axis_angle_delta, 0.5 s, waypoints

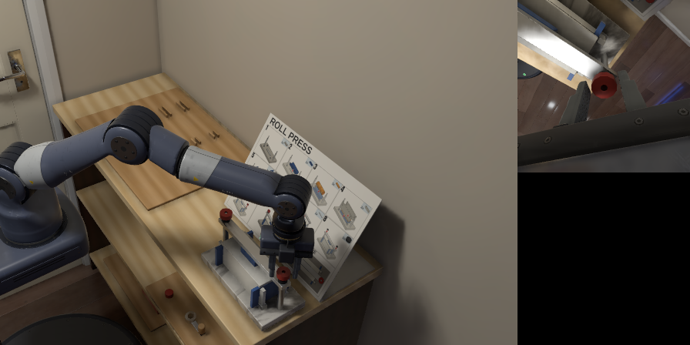R 430 -530 154, 0 1 -100, 75 -66 0, 40. Base. Camera -165 -1126 1122, 50 59 -63, 78 -62 4

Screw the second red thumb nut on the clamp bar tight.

position: 0.0 0.0 0.0; rotation: 0.82 0.57 0.00 0.1; gripper: 0.0
